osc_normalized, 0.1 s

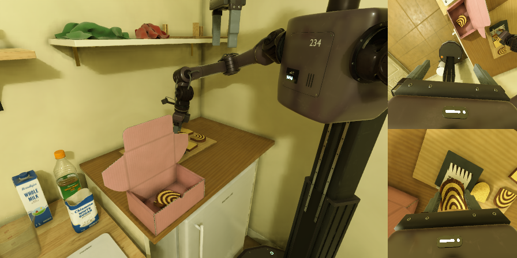R 459 -377 1037, 19 -8 -98, -40 -92 0, 58. L 376 -6 1460, 0 0 -100, 0 -100 0, 110. Base. Camera 563 527 1472, -19 -89 -41, -98 20 0

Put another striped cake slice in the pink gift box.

[-0.107, 0.092, -0.001, -0.005, 0.008, -0.019, -0.06, 0.000, 0.000, 0.000, 0.000, 0.000, 0.000, -1.00, 0.000, 0.000, 0.000]
